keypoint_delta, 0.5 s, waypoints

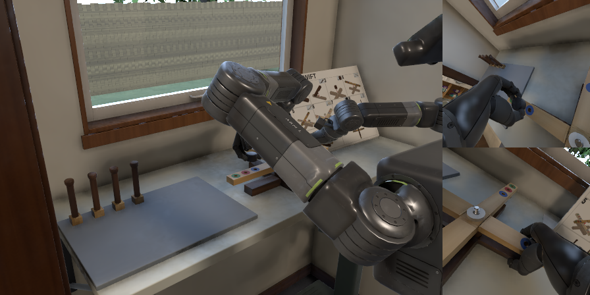R 262 507 1082, -14 98 -11, -61 0 79, 30, tips 15 23 124, 21 68 125, 4 69 125, -13 68 121, -27 65 109. L 81 407 952, 0 100 0, 100 0 1, 23, tips 15 -26 124, 24 -64 125, 6 -64 125, -10 -43 56, -22 -42 51. Base. Camera 1406, 0 37 93, 100 1 0

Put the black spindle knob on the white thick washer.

R501500500490500513508500489t503534488i499480494m501491496r500496499l500500500 L588490561484500510517500491t503477493i498512496m500508497r500500500l500500500 B500500500
